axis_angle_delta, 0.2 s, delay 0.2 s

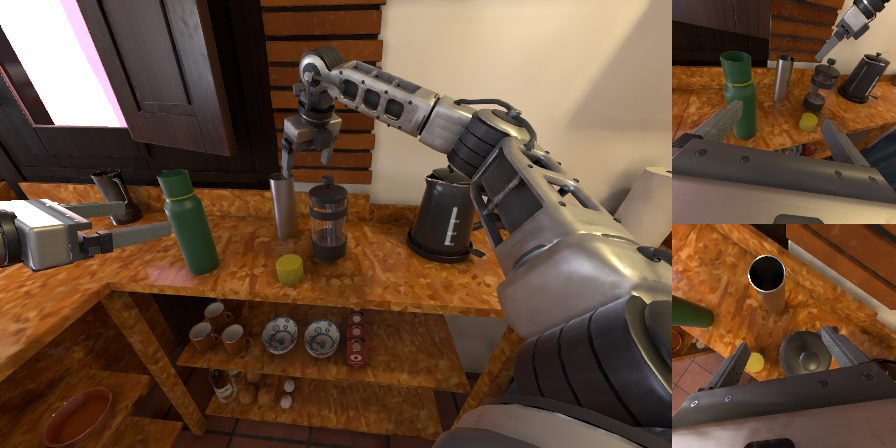R 583 -364 249, 44 -8 -89, 2 -99 10, 100. L 556 -29 236, 40 -87 -30, -92 -40 -6, 110. Camera 109 -58 415, 66 -55 -50, -64 -77 0

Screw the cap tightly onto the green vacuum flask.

right position: 0.6 3.1 -2.3; rotation: -0.16 0.24 0.96 18.3
left position: 5.7 -2.1 -5.3; rotation: -0.16 0.01 0.99 16.8
